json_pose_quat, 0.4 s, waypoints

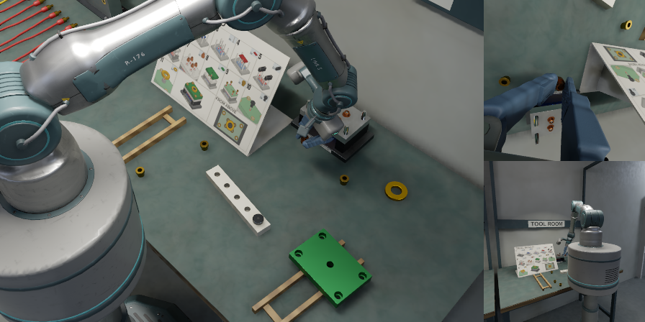R 618 -140 133, 4 33 -94, 17 93 34, 14. Base. Camera -115 -663 1156, 43 44 -79, 71 -70 0
{"arm": {"position": [0.618, -0.140, 0.133], "rotation": [0.008, 0.086, 0.982, 0.170], "gripper": 0.014}, "base": [0.000, 0.000, 0.000]}

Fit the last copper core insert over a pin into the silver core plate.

{"arm": {"position": [0.759, -0.088, 0.151], "rotation": [0.021, 0.123, 0.977, 0.172], "gripper": 0.000}}
